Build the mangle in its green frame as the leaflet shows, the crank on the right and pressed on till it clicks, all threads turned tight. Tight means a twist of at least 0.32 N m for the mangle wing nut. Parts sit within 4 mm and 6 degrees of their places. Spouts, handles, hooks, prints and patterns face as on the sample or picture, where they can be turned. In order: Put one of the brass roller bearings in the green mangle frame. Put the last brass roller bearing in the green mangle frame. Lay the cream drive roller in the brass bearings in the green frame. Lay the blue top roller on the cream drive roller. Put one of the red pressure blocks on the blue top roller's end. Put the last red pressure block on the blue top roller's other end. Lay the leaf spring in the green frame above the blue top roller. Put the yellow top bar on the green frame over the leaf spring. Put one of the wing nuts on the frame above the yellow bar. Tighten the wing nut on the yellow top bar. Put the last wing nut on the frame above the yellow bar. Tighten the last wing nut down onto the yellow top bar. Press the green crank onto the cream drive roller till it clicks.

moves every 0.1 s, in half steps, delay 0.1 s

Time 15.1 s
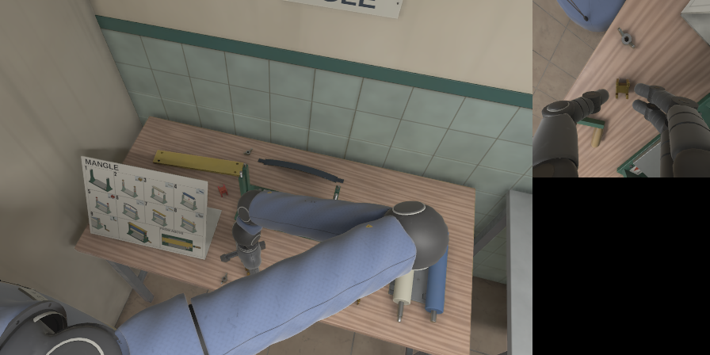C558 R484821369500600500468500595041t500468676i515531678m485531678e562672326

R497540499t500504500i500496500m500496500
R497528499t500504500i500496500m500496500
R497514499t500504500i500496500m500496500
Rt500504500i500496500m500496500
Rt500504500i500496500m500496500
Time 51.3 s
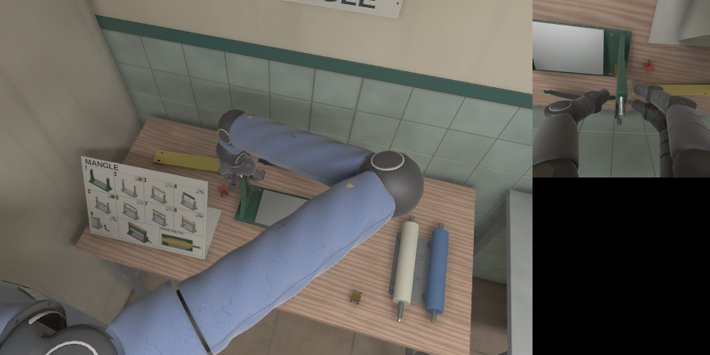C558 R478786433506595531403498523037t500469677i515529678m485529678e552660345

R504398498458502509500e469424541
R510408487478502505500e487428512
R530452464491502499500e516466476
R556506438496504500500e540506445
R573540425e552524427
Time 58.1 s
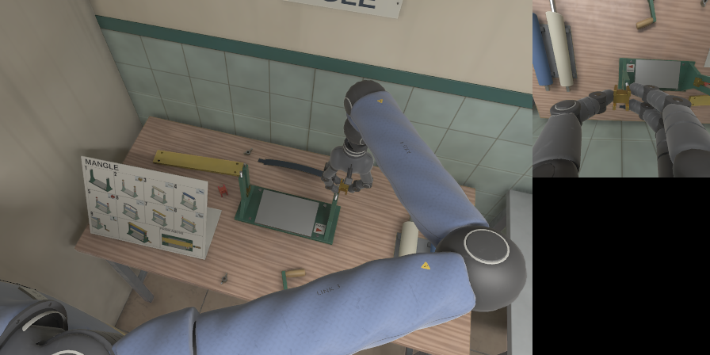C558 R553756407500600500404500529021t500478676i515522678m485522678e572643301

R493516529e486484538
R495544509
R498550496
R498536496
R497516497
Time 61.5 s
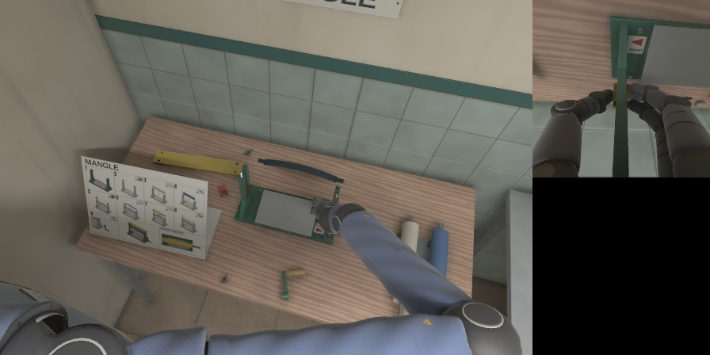C558 R550805411514583554403499526022t500477677i515522678m485522678e576668280

R497520499
R497508499502500499500
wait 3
Rt500503499i500499500m500498499
Rt500499500i500499500m500500501
Rt500498500i500502500m500502500
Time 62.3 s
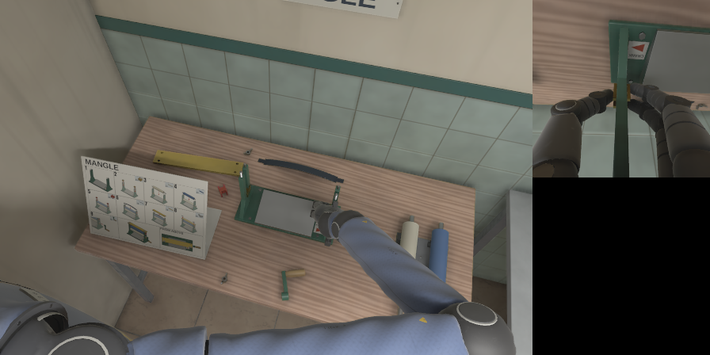C558 R550810411514582556403499526022t500477677i515522678m485522678e575671281

Rt500497500i500503500m500503500
Rt500497500i500505500m500504500
Rt500494500i500506500m500506500
Ri500504500
Rt500497499
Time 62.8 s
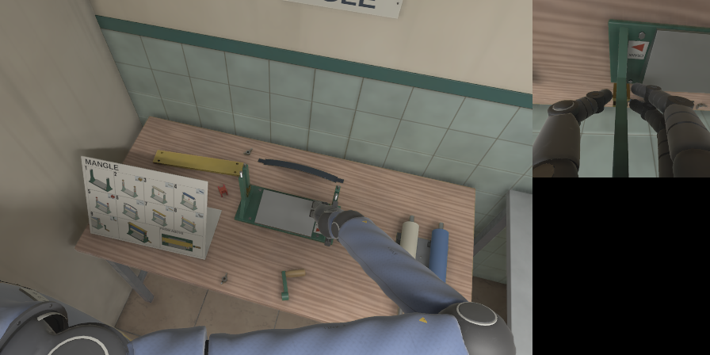C558 R550810411514582556403499526031t500472677i515526678m485526679e575671281

hold
hold
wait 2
R497474499
R497448499498500501500
R496418502486500503500e503456503
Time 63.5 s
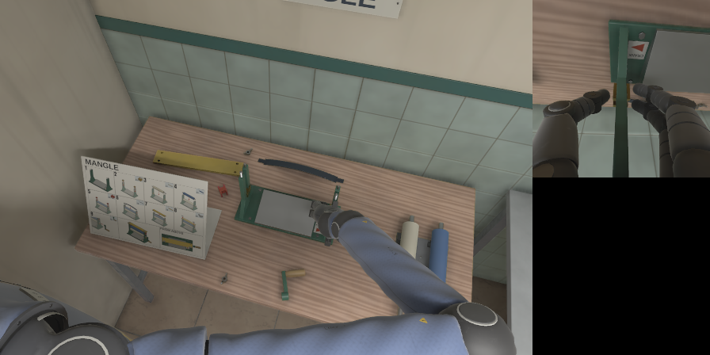C558 R550809411514582556403499526037t500469676i515528678m485529679e575670280

R498402505473498507500e504440524
R499398509459498510500e496436560
R501408508447500513500e489438595
R502406510443500515500t500492500i500508500m500507499e478436619
R502396510443500515500t500485500i500516500m500515499e471430624
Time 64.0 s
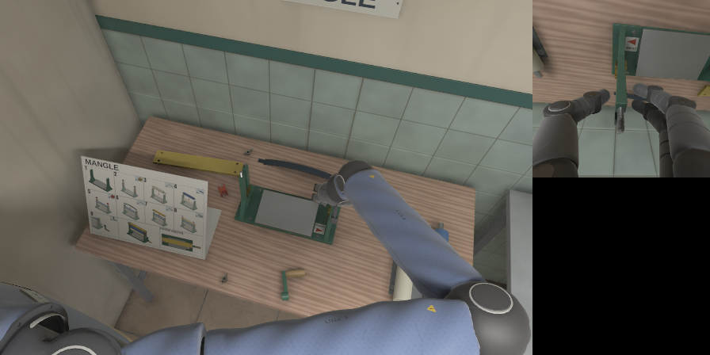C558 R551787411507594534403498525037t500469676i515529678m485529679e575657288

R505392502453500511500t500486500m500514500
R512400493472502505500
R532436474487502501500
R563484454
R583522444496502500500e510510466
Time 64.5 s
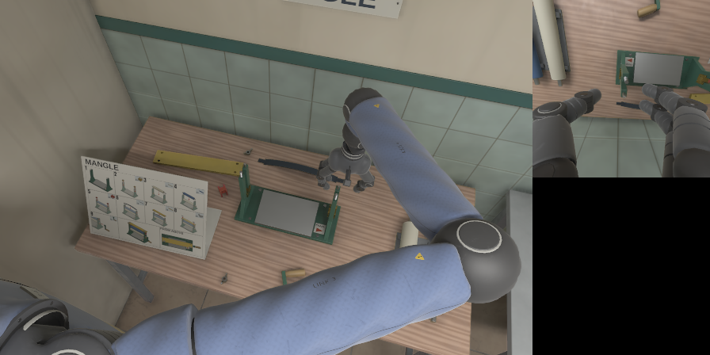C558 R555764409500600504404499526066t500455676i515544678m485544678e572643302

R592538440e510512461
R591536443
R590536439
R590534439497500499500
R590534439
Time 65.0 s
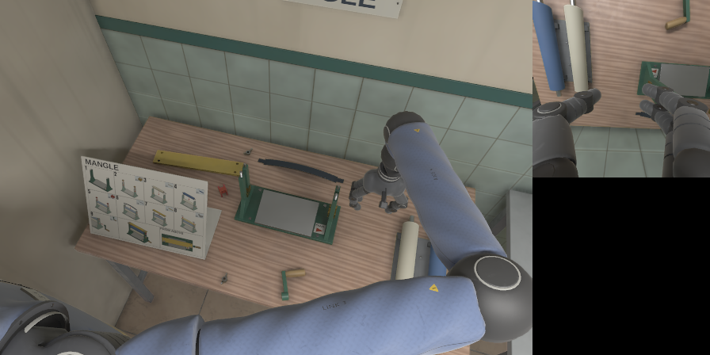C558 R578772395499600502404498527067t500454676i515544678m485544678e575647290

R586538441499502498500e505516474
R581546445
R573550452499502498500
R560560458
R548568465
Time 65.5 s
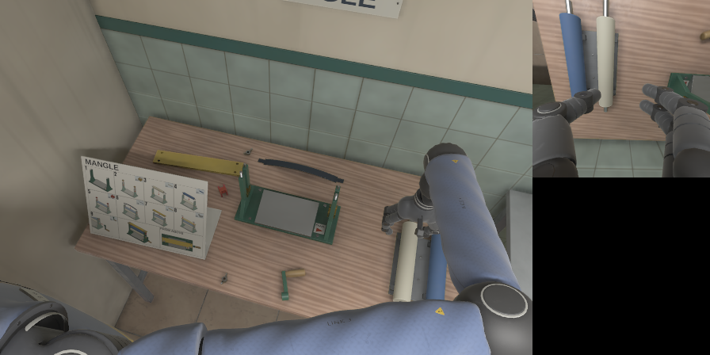C558 R601784380499600500404499528067t500454676i515544678m485544678e576651283

R536576472
R527576480e497534529
R514570488
R507556495501500497500
R499540498
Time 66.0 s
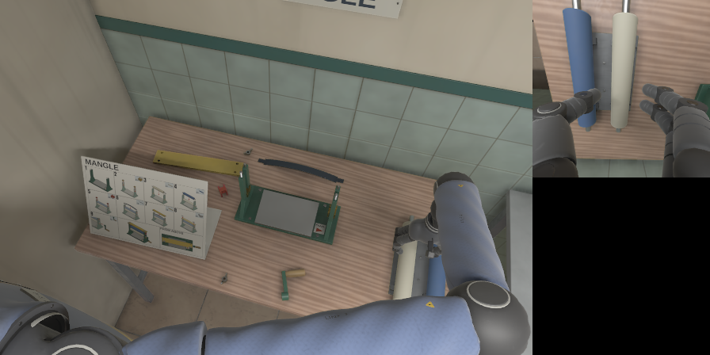C558 R611805374499600500404499528067t500454676i515544678m485544678e576659286

R498524496
R497510497
hold
hold
hold
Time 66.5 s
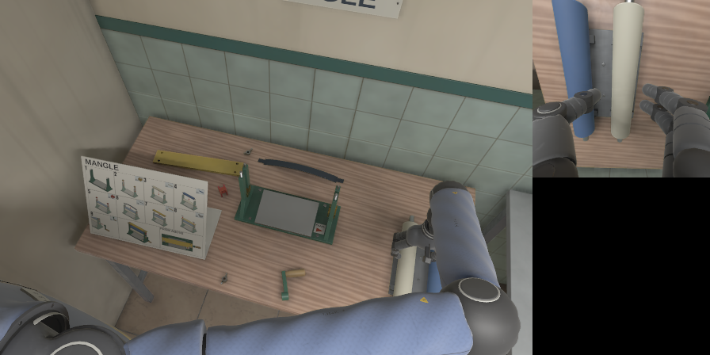C558 R611811374499600500404499528067t500454676i515544678m485544678e575663288

hold
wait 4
R493516499499500498500
R490538496m500499500
R490552496t500506499i500496499m500495499
R495550498t500503500i500497500m500496500
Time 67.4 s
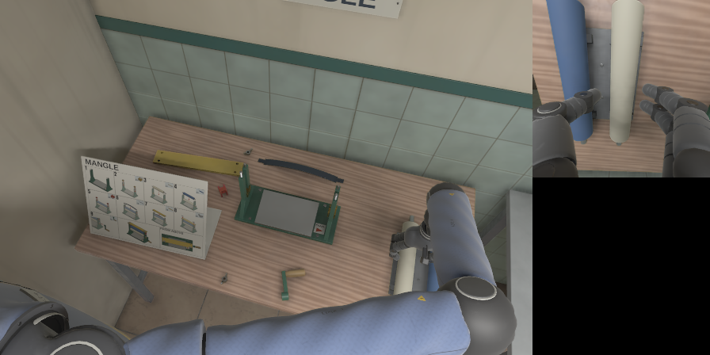C558 R611814374500600500404500528067t500454676i515544678m485544678e575665289

R497542497t500505500i500495500m500495500
R497530497t500504501i500496501m500495501
R497514497i500495500m500495500
R497502499t500504500i500495500m500495500
Rt500505500i500495500m500499500
